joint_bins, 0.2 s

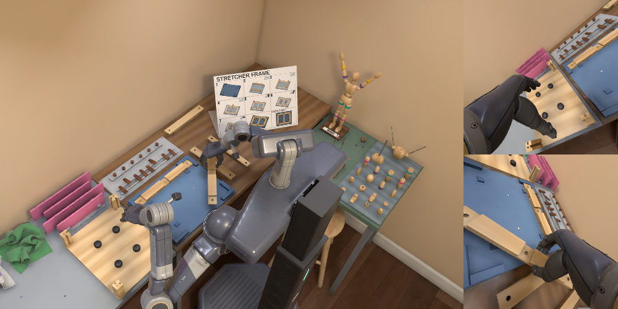R joints 63 57 -80 117 61 -76 2, 427 -143 56, 0 -1 -100, 72 69 -1, 30, tips 15 24 124, 23 69 126, 6 69 125, -10 41 56, -22 41 51. L joints -99 -67 140 129 76 -112 27, 347 321 203, 0 0 -100, -100 0 0, 96, tips 15 12 123, 21 -106 124, 4 -106 125, -13 -107 122, -28 -104 102. Torso joints 500. Base. Camera -337 828 1571, 37 -54 -76, -76 -64 9

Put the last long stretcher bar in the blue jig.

97 116 118 157 61 93 227 42 128 128 128 128 128 128 128 128 128 128 128 128 128 128 128 128 127 129 128 129 128 128 255 128 128 128 128 128 128 128 128 128 128 128 128 128 128 128 127 128 128 128
